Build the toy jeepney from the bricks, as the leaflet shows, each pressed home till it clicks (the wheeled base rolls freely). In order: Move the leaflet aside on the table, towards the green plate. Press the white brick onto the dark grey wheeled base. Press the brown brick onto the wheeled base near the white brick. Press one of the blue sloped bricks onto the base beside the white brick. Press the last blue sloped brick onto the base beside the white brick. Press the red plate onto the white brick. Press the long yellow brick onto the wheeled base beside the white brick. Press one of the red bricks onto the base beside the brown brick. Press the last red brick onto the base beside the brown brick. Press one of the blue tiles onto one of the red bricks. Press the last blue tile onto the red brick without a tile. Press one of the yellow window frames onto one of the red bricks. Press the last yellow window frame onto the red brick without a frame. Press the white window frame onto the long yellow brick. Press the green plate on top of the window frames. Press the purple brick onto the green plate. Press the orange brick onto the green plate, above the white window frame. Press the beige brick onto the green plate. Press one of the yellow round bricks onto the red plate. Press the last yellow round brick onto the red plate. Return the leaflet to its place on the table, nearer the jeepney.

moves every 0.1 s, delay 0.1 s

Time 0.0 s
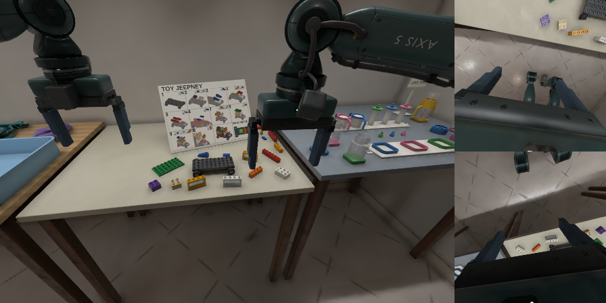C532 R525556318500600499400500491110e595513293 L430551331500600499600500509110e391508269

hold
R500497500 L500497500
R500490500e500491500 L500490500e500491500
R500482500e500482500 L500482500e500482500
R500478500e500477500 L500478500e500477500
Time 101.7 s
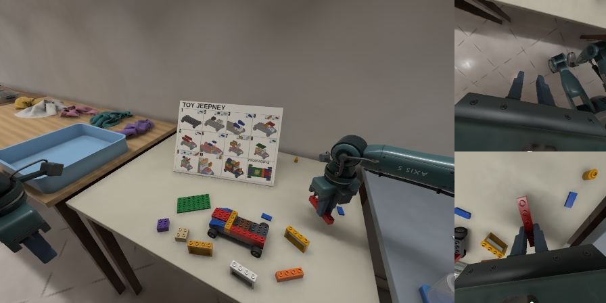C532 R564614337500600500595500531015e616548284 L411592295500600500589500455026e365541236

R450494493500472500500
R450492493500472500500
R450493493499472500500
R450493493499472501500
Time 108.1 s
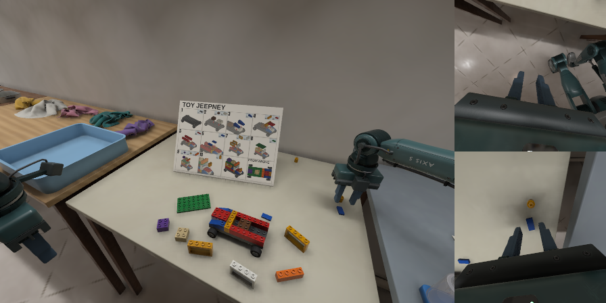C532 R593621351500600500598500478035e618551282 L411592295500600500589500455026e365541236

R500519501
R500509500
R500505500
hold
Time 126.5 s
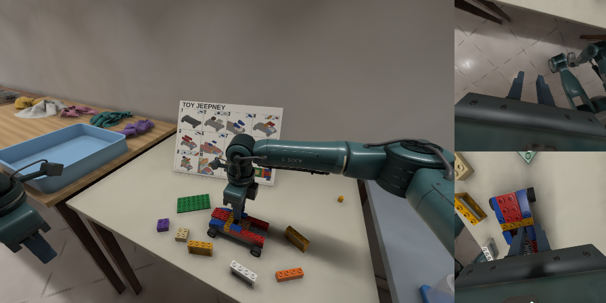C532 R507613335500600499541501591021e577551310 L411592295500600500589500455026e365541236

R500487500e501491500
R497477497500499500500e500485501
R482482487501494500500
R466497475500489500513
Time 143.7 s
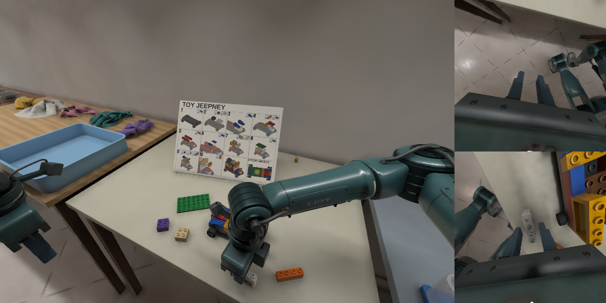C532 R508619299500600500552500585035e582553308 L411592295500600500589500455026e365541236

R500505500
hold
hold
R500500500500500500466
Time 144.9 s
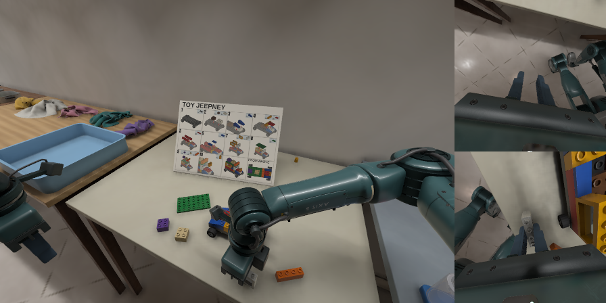C532 R508620299500600500552500585015e582553308 L411592295500600500589500455026e365541236

hold
hold
hold
hold
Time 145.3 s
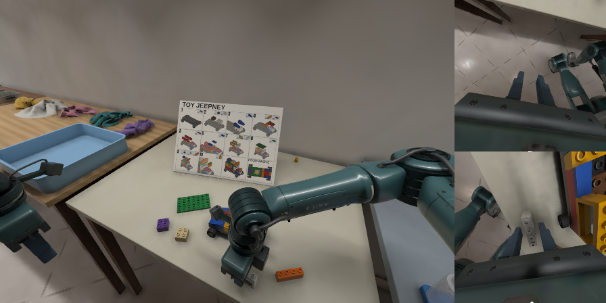C532 R508620299500600500552500585035e582553308 L411592295500600500589500455026e365541236

hold
hold
hold
R500480500
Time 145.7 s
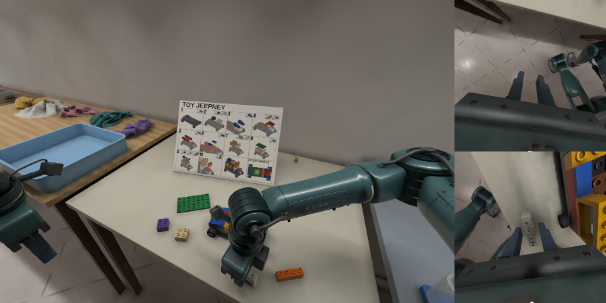C532 R508620299500600500552500585035e582553308 L411592295500600500589500455026e365541236

R500463500
R499468500
R500484499e499487501
R500494500e499493501
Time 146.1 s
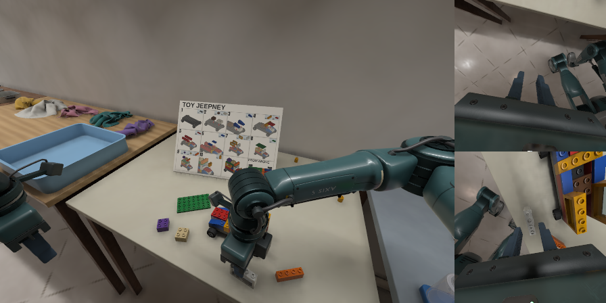C532 R508609299500600500552500585035e582547308 L411592295500600500589500455026e365541236

R500498500
hold
hold
R500517500
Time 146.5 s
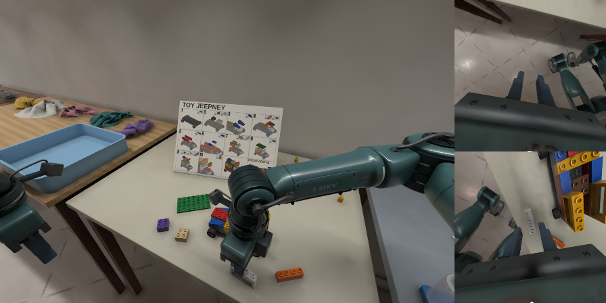C532 R508609299500600500552500585035e582546308 L411592295500600500589500455026e365541236

R500531500
R500529500500499500500
R500518500
R500510500
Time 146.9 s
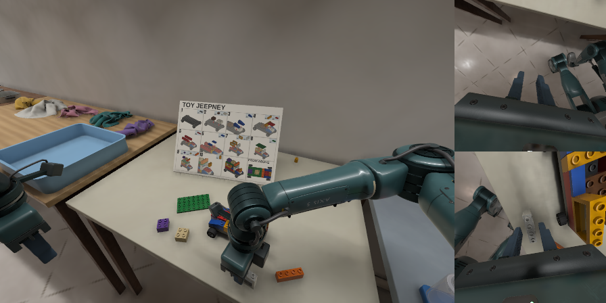C532 R508619299500600500551500586035e582553308 L411592295500600500589500455026e365541236

R500505501
hold
hold
R500500500500500500466
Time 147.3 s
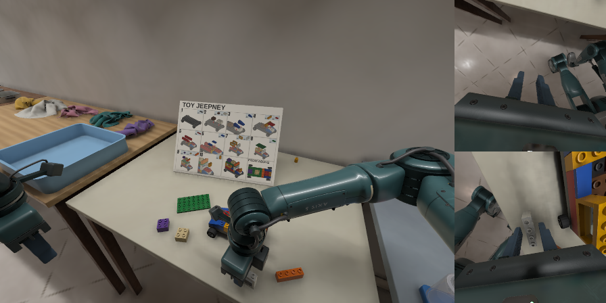C532 R508621299500600500551500586035e582553308 L411592295500600500589500455026e365541236

hold
hold
hold
hold
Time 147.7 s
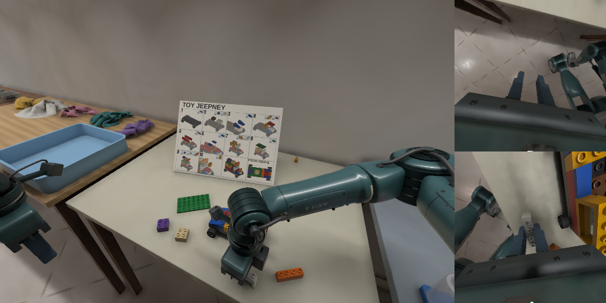C532 R508621299500600500551500586015e582553308 L411592295500600500589500455026e365541236

hold
hold
hold
R500483500501510499500
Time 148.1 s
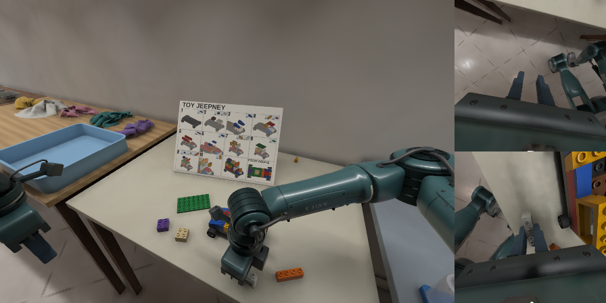C532 R508621299500600500551500586015e582553308 L411592295500600500589500455026e365541236

R500466500502521499500
R500459502503527498500
R500462505503529497500
R498466512502529497500e492476502
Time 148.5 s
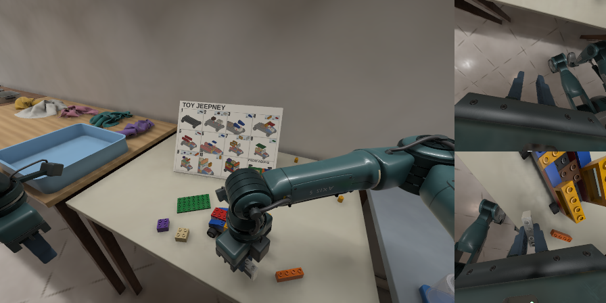C532 R508605300503600503578495562015e580546309 L411592295500600500589500455026e365541236

R495471519501529497500e490479502
R493479527501530497500
R492488532501530497500
R492495535501530496500
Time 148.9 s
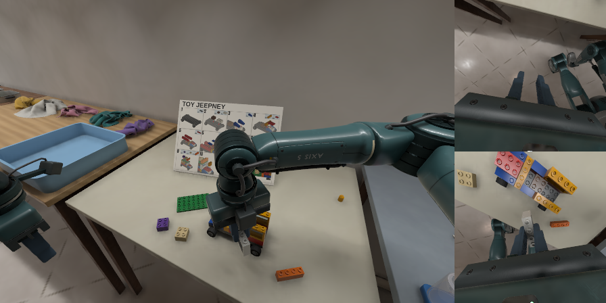C532 R505595311509600501597491523015e575538310 L411591295500600500589500455026e365540236

R492499536501529496500
R492501536501529497500
R492504535500529497500
R493513530500527497500
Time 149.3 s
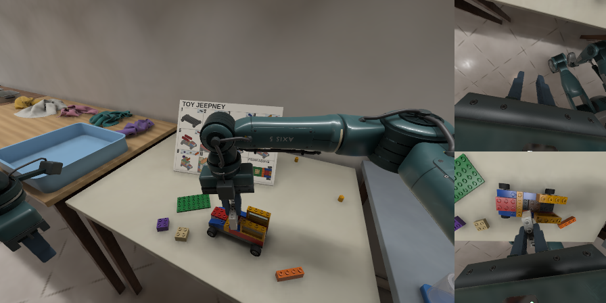C532 R502596326514599496597485480015e567539312 L411591295500600500589500455026e365540236

R494520523500523497500
R497516513500514499500
hold
hold
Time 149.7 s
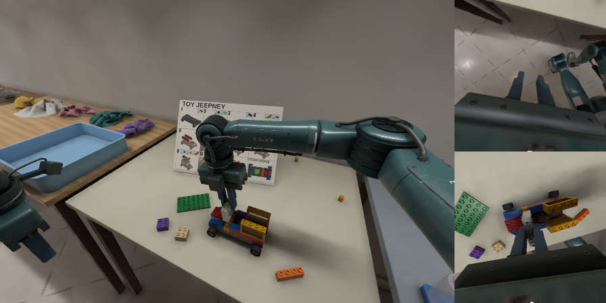C532 R500602332516598492590482459015e563542312 L411591295500600500589500455026e365540236

hold
R500506500
R501512499
R501511499
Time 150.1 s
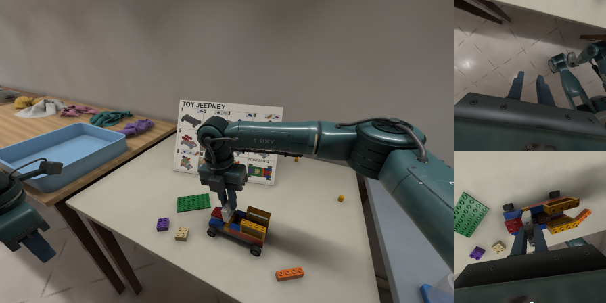C532 R500605332515598492590483460015e563543312 L411591295500600500589500455026e365540236

R501505500
hold
R500500500
hold
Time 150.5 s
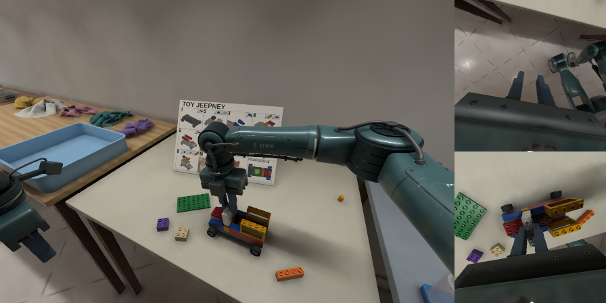C532 R500605332515598492590483460015e563544312 L411591295500600500589500455026e365540236

hold
hold
R500500500
R500502500
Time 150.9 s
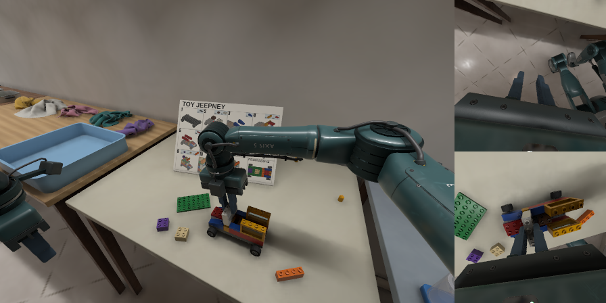C532 R500605332515598492590483460015e563544312 L411591295500600500589500455026e365540236

R500503500
R499502500
R498501501
R499501500503500505500
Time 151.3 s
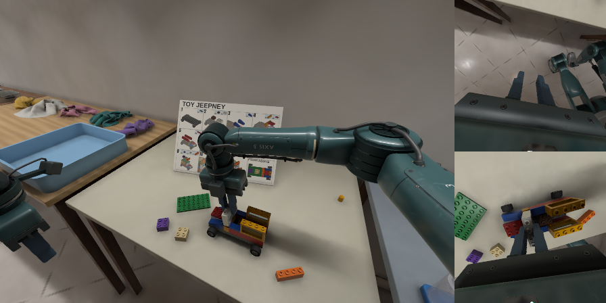C532 R500606332515598492590483460015e562544312 L411591295500600500589500455026e365540236

R501501500506500511500
R503501499505500511500
R502503499503500508500
R500509499
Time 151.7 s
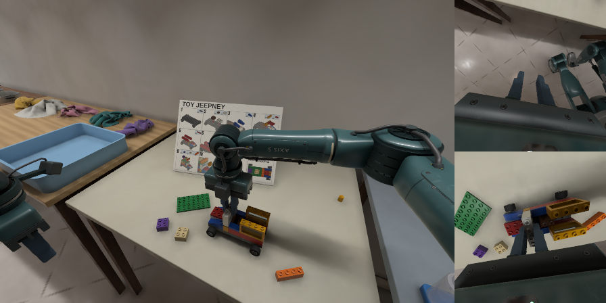C532 R500607332502600499591498459015e571545311 L411591295500600500589500455026e365540236

R500514500
R501514500500500500500
R501512499
R502507499
